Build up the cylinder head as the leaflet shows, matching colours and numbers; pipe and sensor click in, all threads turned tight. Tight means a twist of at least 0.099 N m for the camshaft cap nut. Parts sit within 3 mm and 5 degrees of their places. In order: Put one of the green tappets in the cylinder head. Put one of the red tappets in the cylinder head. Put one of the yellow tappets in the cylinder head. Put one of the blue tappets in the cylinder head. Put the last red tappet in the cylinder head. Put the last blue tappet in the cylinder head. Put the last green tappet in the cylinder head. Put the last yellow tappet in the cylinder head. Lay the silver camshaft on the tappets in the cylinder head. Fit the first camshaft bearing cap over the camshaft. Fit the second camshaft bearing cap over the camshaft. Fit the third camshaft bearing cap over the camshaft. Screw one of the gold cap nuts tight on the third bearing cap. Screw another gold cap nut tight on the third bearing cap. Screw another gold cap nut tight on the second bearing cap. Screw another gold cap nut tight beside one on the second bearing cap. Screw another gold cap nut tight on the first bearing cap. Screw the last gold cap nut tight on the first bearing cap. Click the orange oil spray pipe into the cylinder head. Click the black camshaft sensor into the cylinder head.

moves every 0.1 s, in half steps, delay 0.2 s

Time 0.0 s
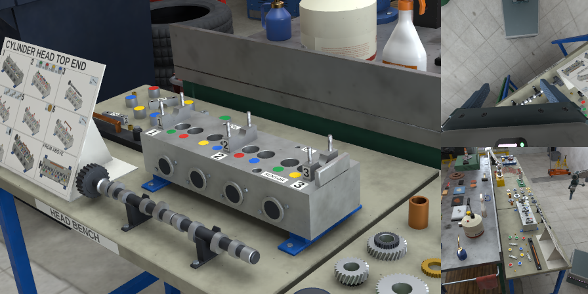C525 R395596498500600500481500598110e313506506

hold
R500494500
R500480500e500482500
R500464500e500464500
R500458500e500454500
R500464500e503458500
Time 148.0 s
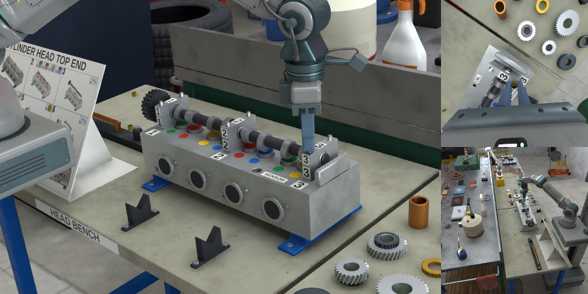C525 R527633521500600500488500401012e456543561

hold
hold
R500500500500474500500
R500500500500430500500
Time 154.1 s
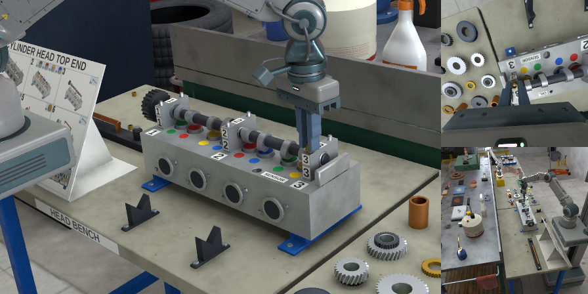C525 R528634521500600500452500588012e448540535

R500498500500616500500
R500498500500616500500
R500498500500616500500
R500498500500616500500
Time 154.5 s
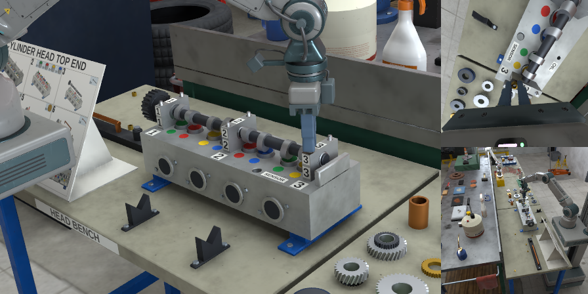C525 R528634521500600500533500594012e450539541

R500498500500616500500e505500523
R500498500500616500500
R500498500500616500500
R500498500500616500500
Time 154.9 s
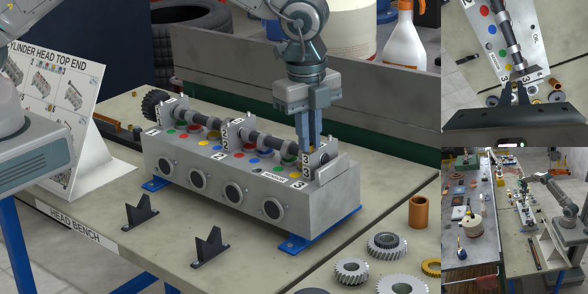C525 R528634521500600500592501538012e452539547

R500498500500616500500
R500498500500614500500
R500498500500614500500
R500498500500616500500
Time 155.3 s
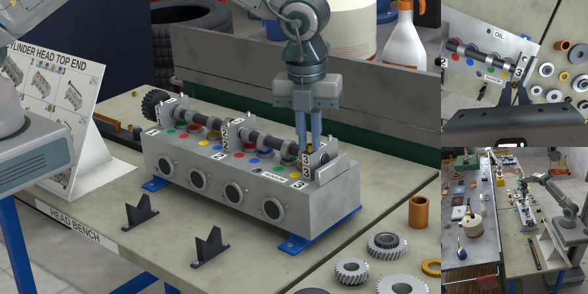C525 R528634521500600500590500457012e453540553

R500498500500616500500
R500498500500616500500
R500498500499590501500
R500498500499546501500
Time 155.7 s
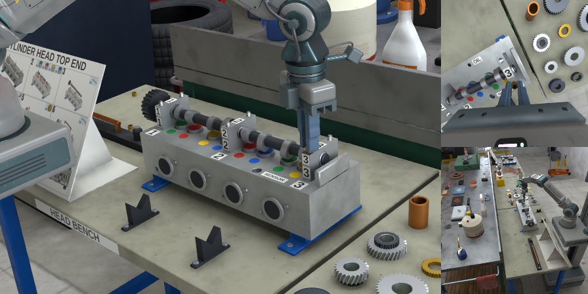C525 R528634521500600500538500408012e455542559

hold
hold
R500498500500500500511
hold
